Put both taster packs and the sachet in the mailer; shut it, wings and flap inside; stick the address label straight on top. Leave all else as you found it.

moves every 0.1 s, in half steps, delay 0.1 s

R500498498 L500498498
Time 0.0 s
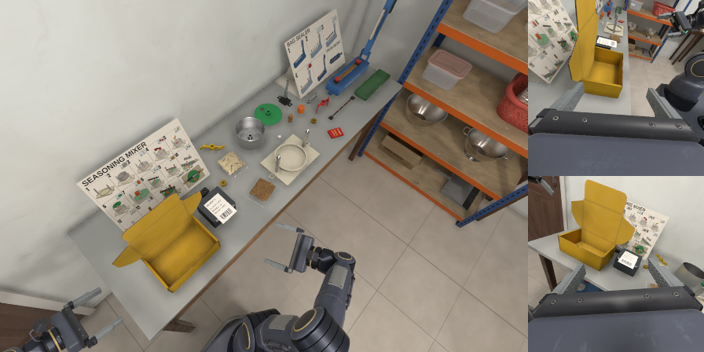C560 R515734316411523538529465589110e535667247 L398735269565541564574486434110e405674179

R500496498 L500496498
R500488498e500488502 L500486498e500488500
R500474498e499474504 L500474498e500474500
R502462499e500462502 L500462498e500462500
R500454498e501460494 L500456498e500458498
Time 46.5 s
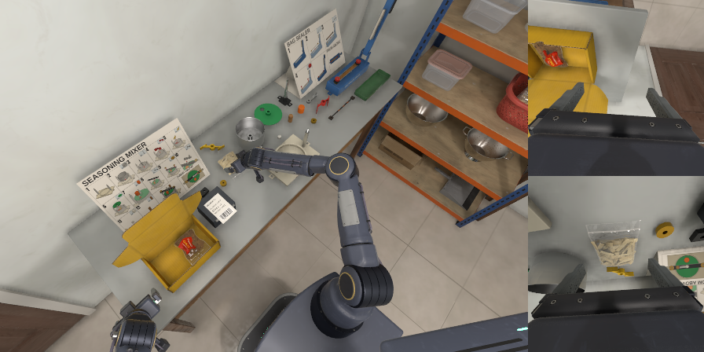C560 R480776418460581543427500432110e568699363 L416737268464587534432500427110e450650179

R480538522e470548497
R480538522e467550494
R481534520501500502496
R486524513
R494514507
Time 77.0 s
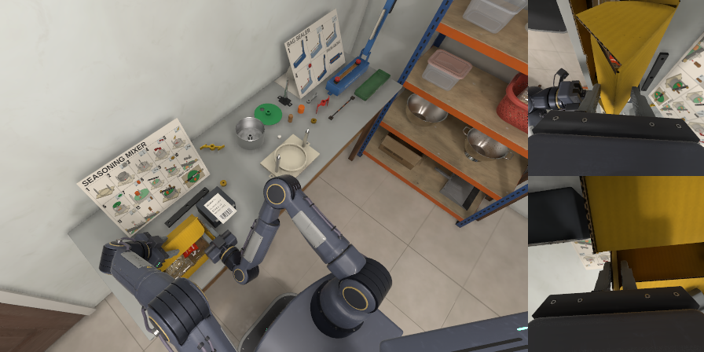C560 R454759337429514569430498428016e523694342 L432747316536585539427500569053e467654259

R504498499
R513496489
R526494478500500500530
R539492468502500499500
R553492470505498495500
R564494493512494486500
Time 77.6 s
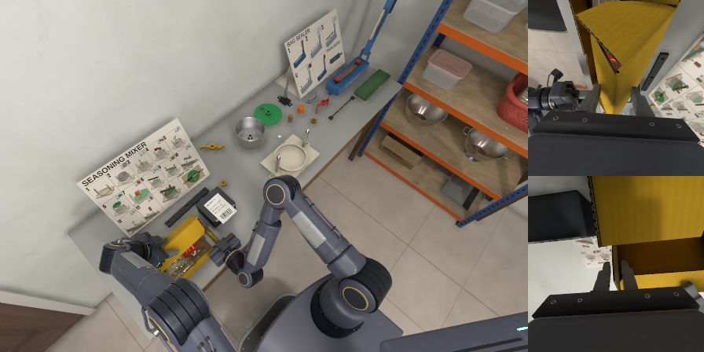C560 R460758332429514569431500428033e522693342 L432747316536585539427500569053e467654259

R568498519518492478500e527468517 L503502497502500500500
R561500529519490472500e533464516 L506506493506500508500
R549502526522488470500e525460508 L511514490513500514500
R530502520521488472500 L516522485519500521500
R518504513521490472500 L518528484525500525500
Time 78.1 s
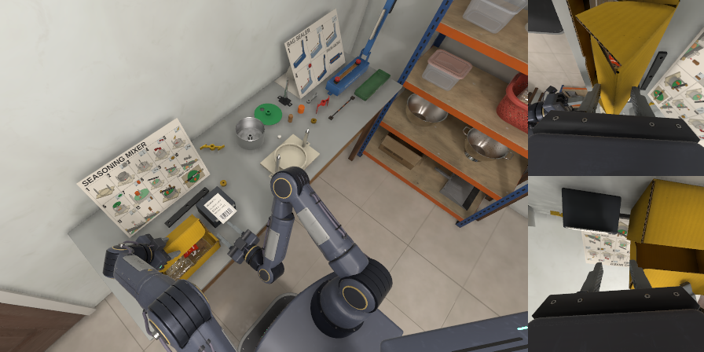C560 R475758336426519565441527424046e528683344 L433748315530584545428490568052e468650255

R510502511521490472500 L518530484526500527500
R508504508519490472500 L516530485524500527500
R508504508519490472500 L514530487522500526500
R506504508521488472500 L514530487521500524504
R506504508519488472500 L509526488518500521500
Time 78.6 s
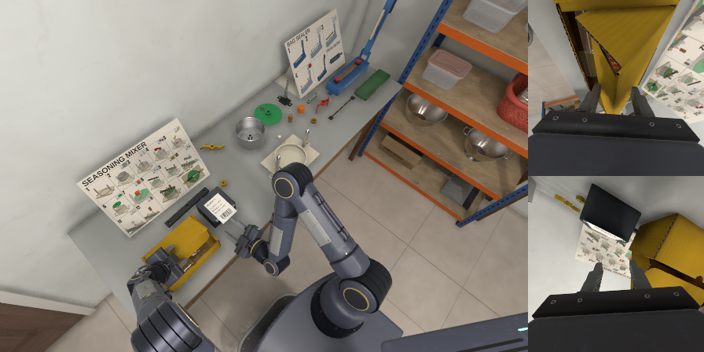C560 R478759339426526561459555427046e527675340 L437757312510576564434457562053e462646244

R506502510519490472500 L509522490513500515515e461516474
R508502508521490472500 L508512492499500498500e482510489
R508504508521488472500 L510504494484500482519e508500510
R510504509519488472500 L510500492475500475500
R510502511519490472500 L513498489474500473500
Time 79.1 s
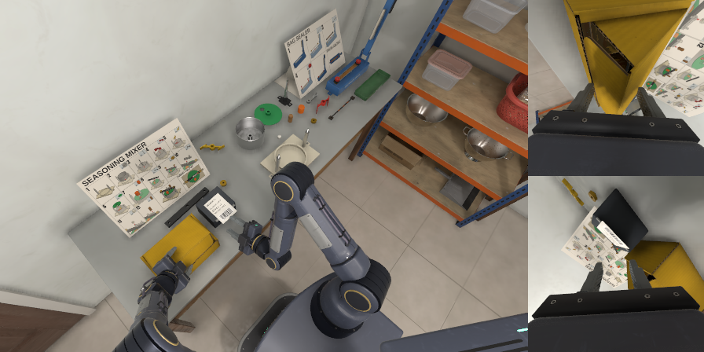C560 R479760342427534559484575436046e527667335 L439761309510577563434458562086e460647243

R508504508521490472500 L514500485477500476500
R508504510522488470500e497480481 L516506483480500481500
R508502510521488472500e498480483 L514512487
R510502509521490472500e495482480 L511518490
R508504508521490472500 L511522490499500498500
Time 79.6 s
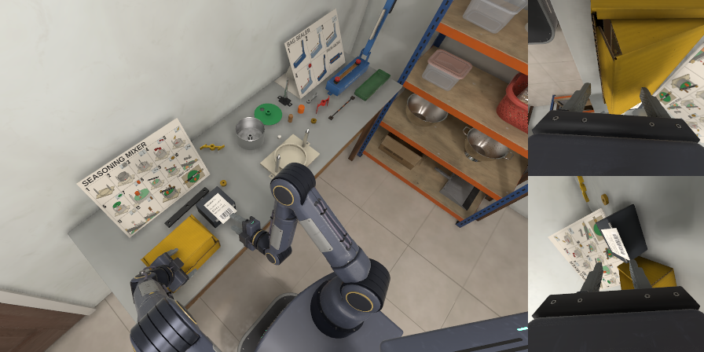C560 R481762345431541559511587452046e525661330 L442762307522583551429478567086e463648249

R508504508519490472500 L508524492
R506502508516490477500 L505524495
R507500506513492482500 L505524497
R505500503507496489500 L503520497
R502500499503500497500 L502514499
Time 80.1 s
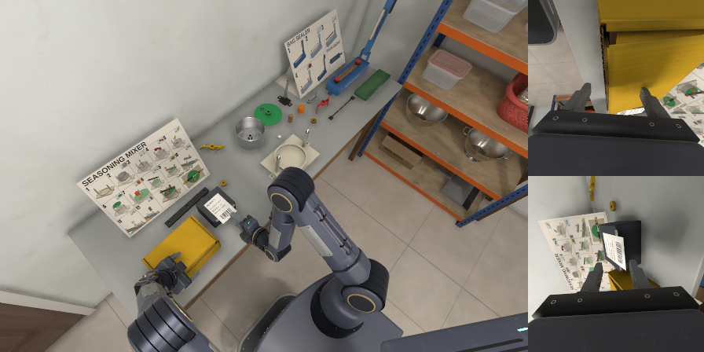C560 R483762347435547560534588468046e524658325 L443768305523583551428479567086e461652250

L502510499
hold
L500482498
L496458499498500500460
L477434501496500499460
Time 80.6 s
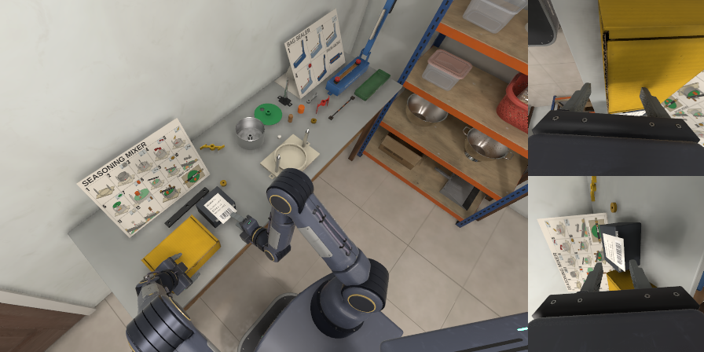C560 R483763347435547560534588468046e523658325 L443767305523583551428479567086e462650250

L457428500493500496460
L430438499487500495500
R500498500 L410454498483500494500
L400462498481500493460
L400466496481498493466
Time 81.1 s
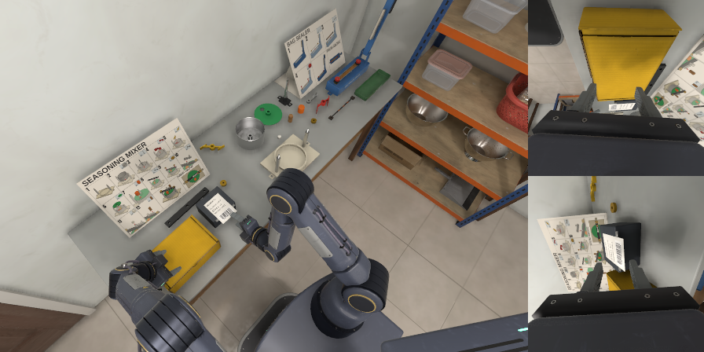C560 R483763347435547560534588468046e523658325 L426752305526587541428490568053e463652253

L416470498485498494500
L438478499489500495500
L467486498
hold
hold
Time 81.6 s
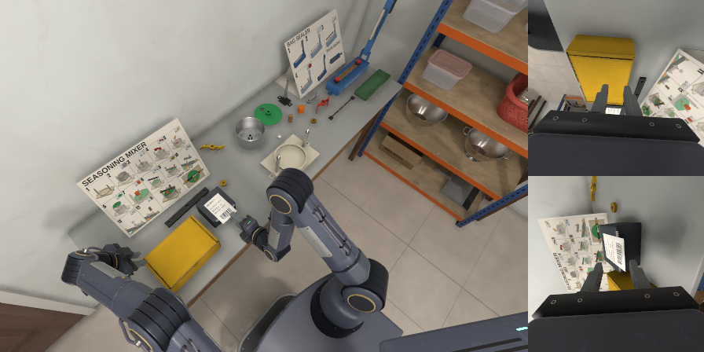C560 R483762347435547560534588468046e523658325 L409746305530590531427501569026e456661255

L502498500
hold
hold
hold
R500500500
R489510512
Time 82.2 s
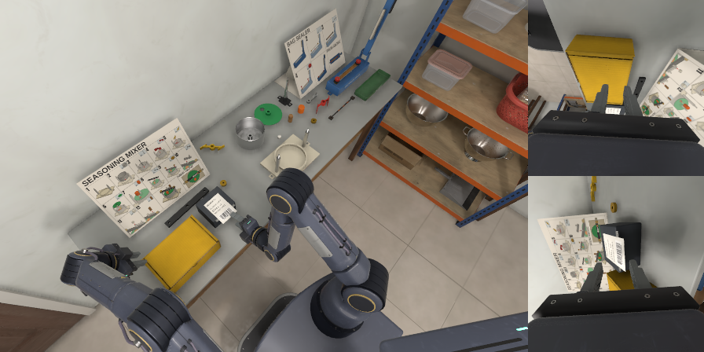C560 R483762347435547560534588468046e523658325 L409746305530590532427500569026e456661255

R475520525
R467524533
R470522532500500500490
R481516520
R492506508
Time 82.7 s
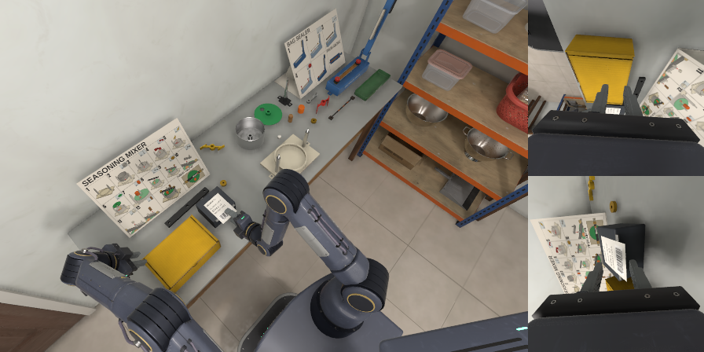C560 R476768354435547560534588468046e521663327 L409746305530590532427500569026e456661255

R498502501
hold
hold
hold
hold
hold
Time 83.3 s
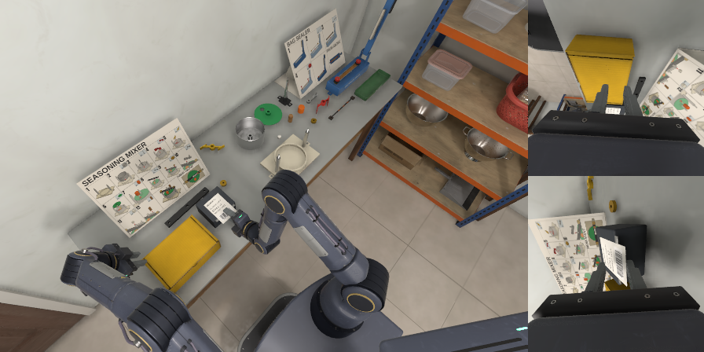C560 R475769355435547560534588468036e521664327 L409746305530590532427500569026e456661255

R502498499500500500464
hold
hold
hold
hold
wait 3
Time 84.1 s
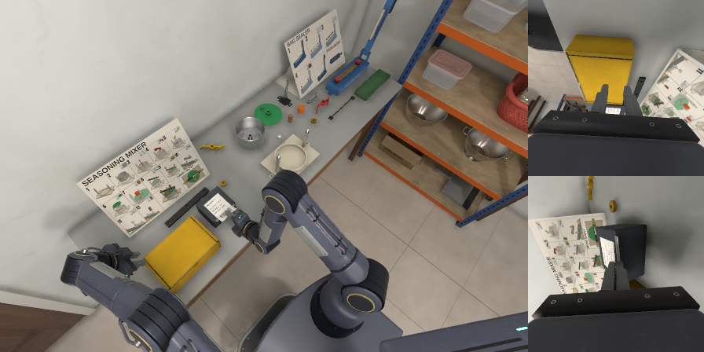C560 R475768355435547560534588468000e521663327 L409746305530590532427500569026e456661255

R502496499
R503482497
R506462493
R511444490
R509432490e541440483
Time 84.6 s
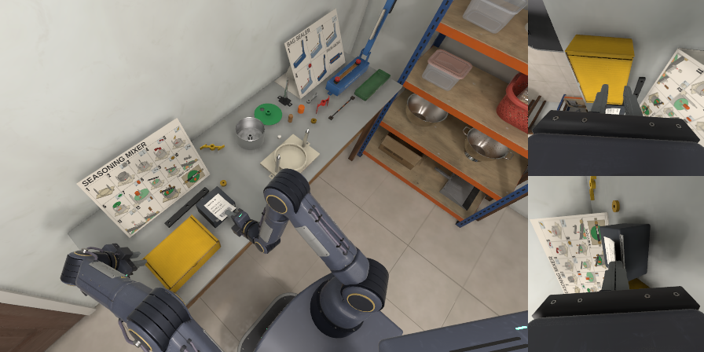C560 R476763354435547560534588468000e524657324 L409746305530590532427500569026e456661255

R503428486
R494434476502500500500
R470452454503500503500
R446474433505498505500
R430492423506498508500
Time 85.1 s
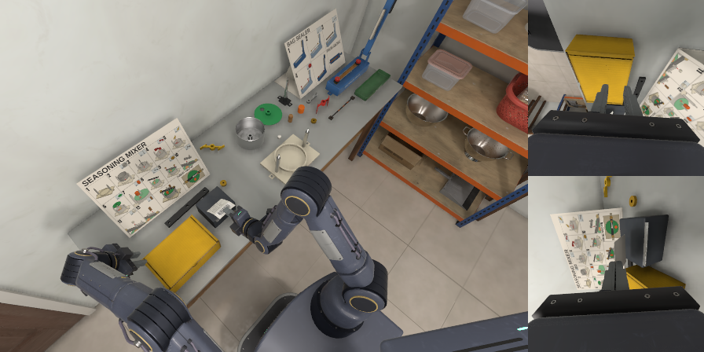C560 R472748346435545561533589469000e527646314 L409746305530590532427500569026e456661255

R430502423508500508500e440530450
R430506423508500508500
R428508423506498508500
R430508423506498508500
R434506426506500508500
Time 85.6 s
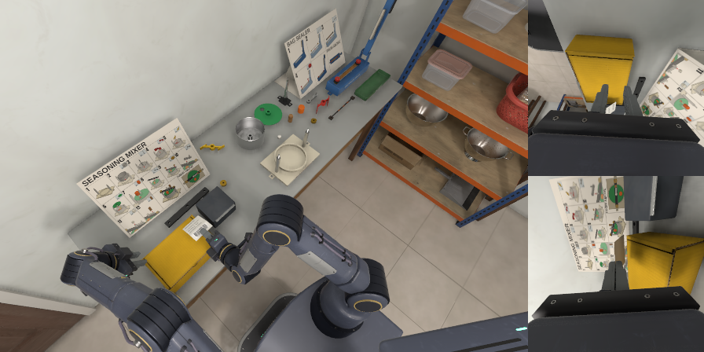C560 R452749326431536563527593476000e512654299 L409746305530590532427500569026e456661255

R443506437504500507500
R455504450505498505500e473528469
R478502472
R494500490
hold
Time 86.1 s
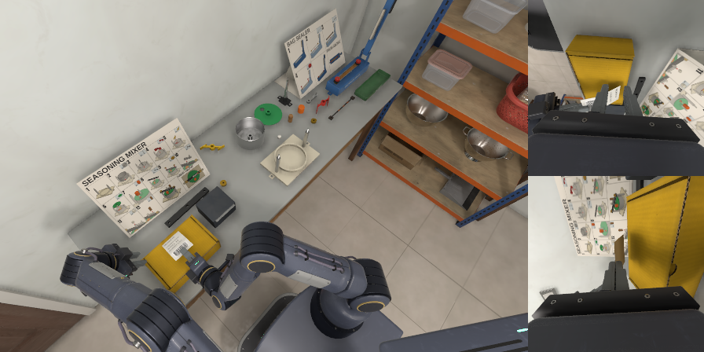C560 R440751313429531564523595479000e506660291 L409746305530590532427500569026e456661255

hold
hold
hold
R504498501
hold
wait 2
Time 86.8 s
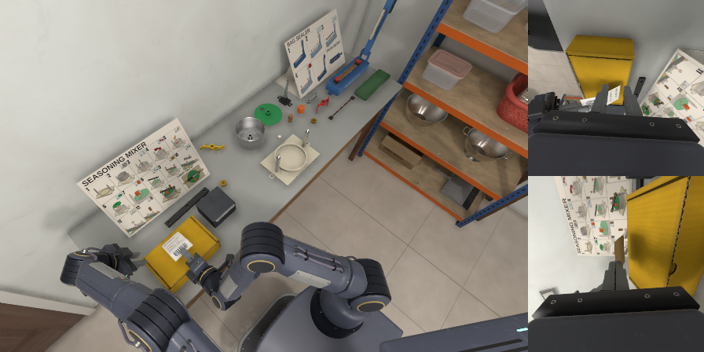C560 R440751313429531564523595479000e507660291 L409746305530590532427500569026e456661255

R502506500
R502516500 L506500501
R504524499 L519508515
R505530497 L536518529500498500500
R507530496 L554528542
R510530494 L564536551
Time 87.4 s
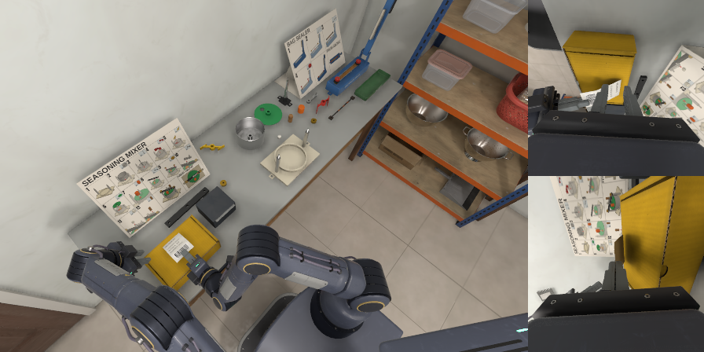C560 R441757313429531563523595479000e503665290 L414749309530590532427500568026e460661258

R512530493 L569540556500498500500
R510530492 L563540553
R508526494 L550540539500498502500
R505518495 L531540524e504520516
R505510497 L516536510
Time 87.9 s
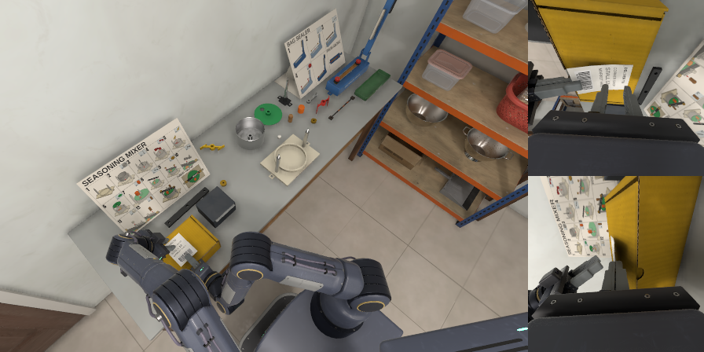C560 R443764311429531563523595479000e500671288 L429760322529590532426500567026e466664266

L505534503
L502528500
L502520499
L502512499
hold
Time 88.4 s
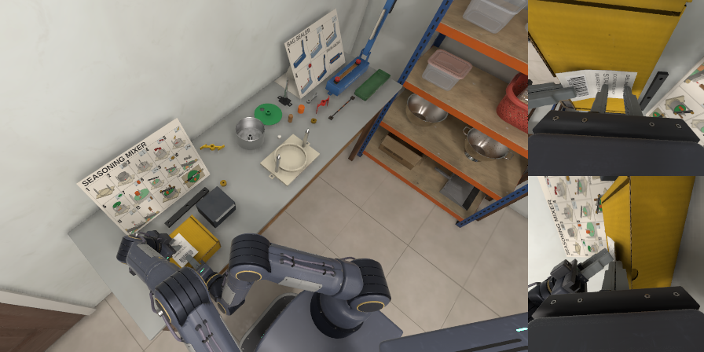C560 R443766311429531563523595479000e500672288 L430767323529590533426500567026e465668267

hold
hold
R502492500500500502514
R502488500
hold
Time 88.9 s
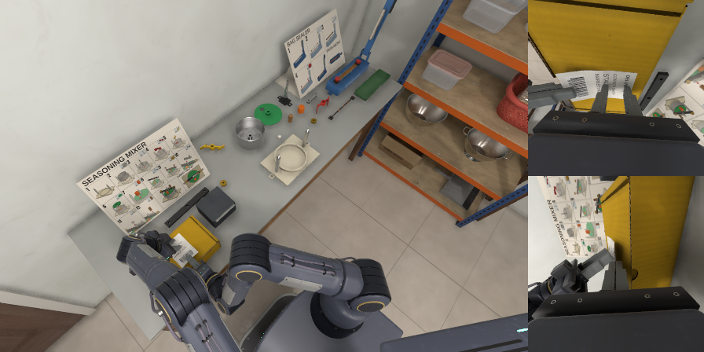C560 R443765311429531563523595479003e500671289 L430767323529590532426500567026e464668267

R505496497
R513496491 L502508499500500500500
R518494484
R524494479
R530490477500500500540e503492497
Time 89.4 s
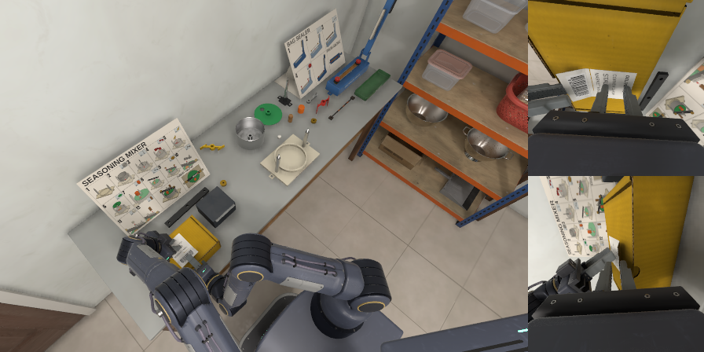C560 R445764309429531563523595479014e501670287 L430767323529590533426499567026e464668267

R542482490500502500540
R551476509500502500540 L502506499
R561466529500500500540 L505494497
R568458550500500500540 L510482492
R572454561502500500532 L529474476
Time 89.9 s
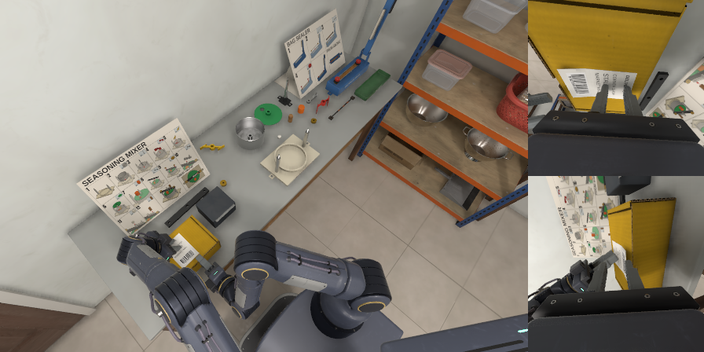C560 R458757311429531564523595479045e506661291 L430767323529590533426500567026e465666267

R572454559 L543476461
R570456558e543456550 L543494461
R568456558e549458551 L534512471
R557464551e545462542 L520524484
R546472538 L508524494
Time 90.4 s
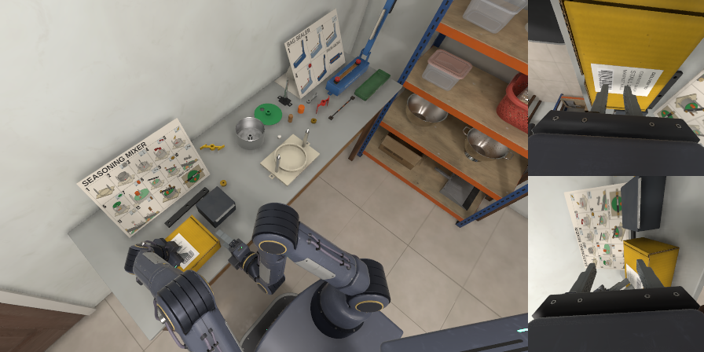C560 R477746327429531564523595479070e518649303 L439765315529590533426500567026e469658264

R526484519 L501516496
R509492504500500500500
hold
R500500500
hold
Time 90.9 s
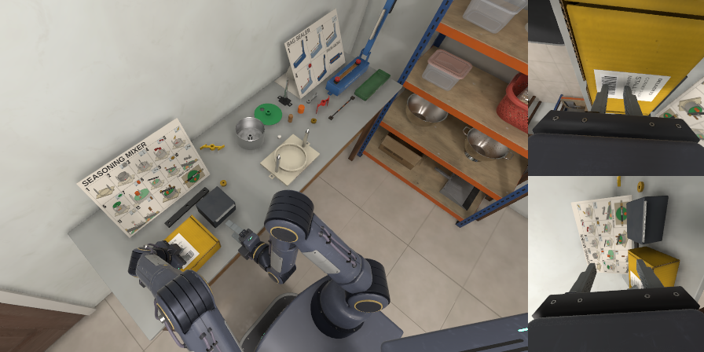C560 R481743331429531563523595479070e521647305 L439767314529590533426499567026e468659264

L502492499
L502464499
L497434489500500500540
L487412468500500500540
L476416445500500500540
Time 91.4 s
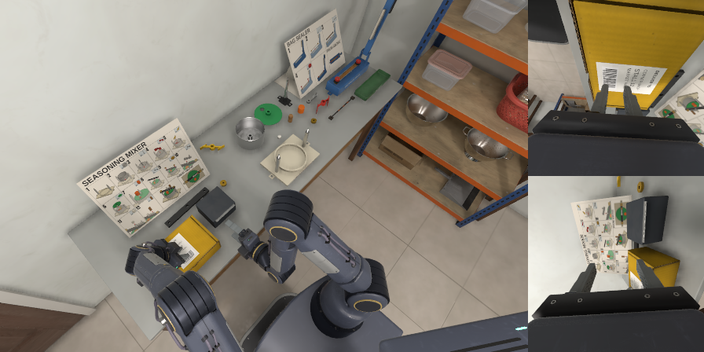C560 R481743331429531564523595479070e521647305 L439758313529590533426500567026e471652259

L467434424500500500540
L462448412500500500540
L459452408498500500533
L463458415
L470466431
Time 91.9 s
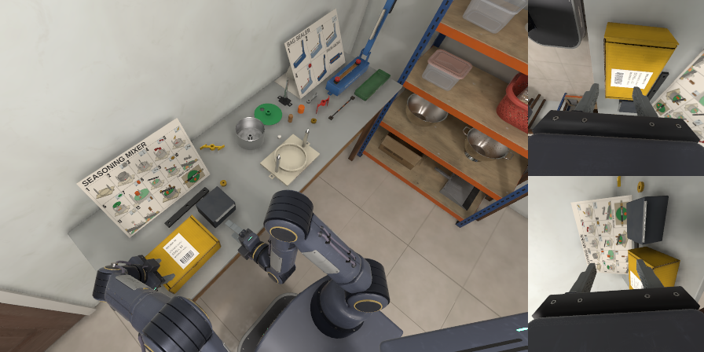C560 R481743331429531564523595479070e521647305 L429742292529590533425500567066e469642246

L480478454
L493490480
hold
hold
hold
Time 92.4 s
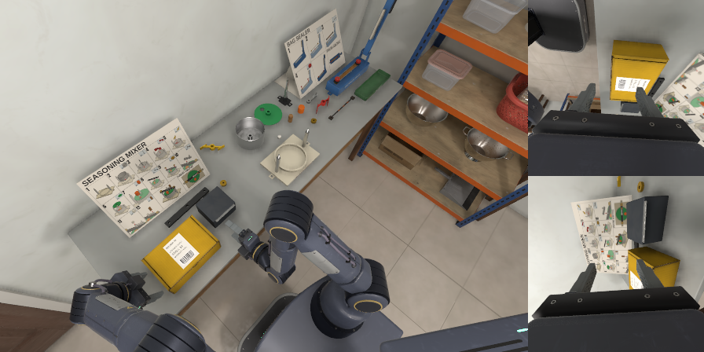C560 R481743331429531564523595479070e521647305 L425738284529590532426500567070e469640243

hold
hold
hold
hold
hold
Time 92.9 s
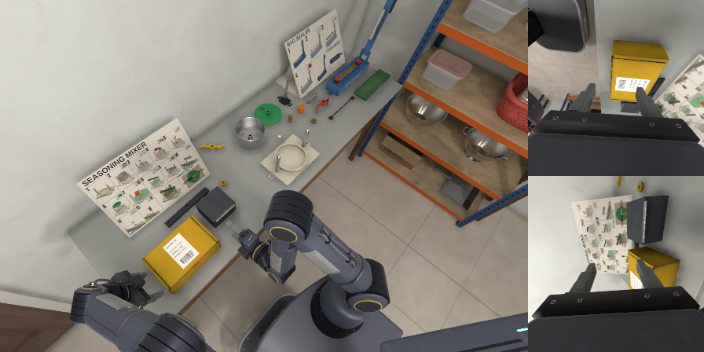C560 R481743331429531564523595479070e521647305 L425738284529590532426500567070e469640243

hold
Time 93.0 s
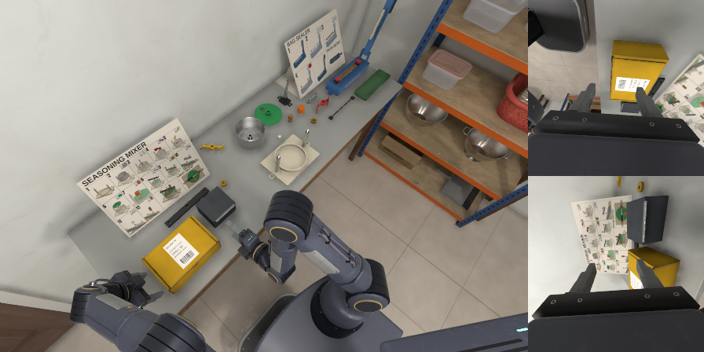C560 R481743331429531564523595479070e521647305 L425738284529590532426500567070e469640243

hold
hold
hold
hold
L502498499
done
